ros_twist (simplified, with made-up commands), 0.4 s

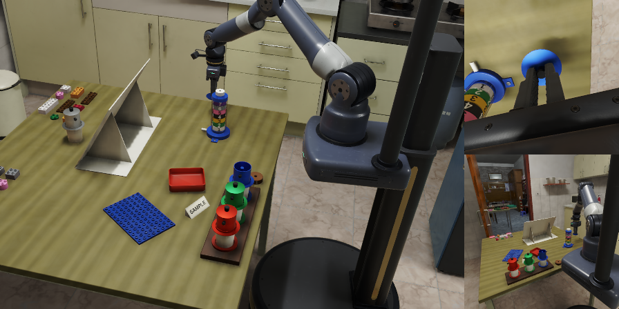R 519 -366 878, 0 0 -100, -1 -100 0, 13. Base. Camera 309 1411 1813, 6 -82 -57, -99 -10 5

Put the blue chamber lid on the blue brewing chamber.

twist: {linear: {x: -0.028, y: 0.094, z: 0.211}, angular: {x: 0.00, y: 0.00, z: 0.00}}
gripper: {position: 0.011}
cmd_vel: {linear: {x: 0.000, y: 0.000}, angular: {z: 0.000}}
